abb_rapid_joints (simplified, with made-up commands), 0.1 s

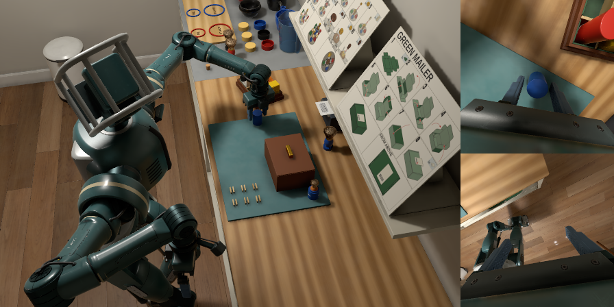R joints 35 113 -11 130 -59 97 -148, 259 -373 1119, 0 0 -100, 0 -100 0, 110. L joints 82 73 -93 97 -98 86 -37, 422 440 901, -6 11 -99, 88 47 0, 52. Torso joints 400. Base. Camera 430 -1031 2242, -6 68 -73, 100 4 -4
T_ROB_R: MoveAbsJ [35.2,112.7,-11.3,129.7,-59.2,96.9,-147.7], v10, fine, tool0;
T_ROB_R: g_MoveTo 110.0;
T_ROB_L: MoveAbsJ [82.2,73.5,-92.8,97.2,-97.8,85.6,-37.1], v10, fine, tool0;
T_ROB_L: g_MoveTo 52.0;
Set_torso [400.2];
Set_base [0.0,0.0,0.0];

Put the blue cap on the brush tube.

T_ROB_L: g_MoveTo 12.0;
Set_base [0.0,0.1,0.0];
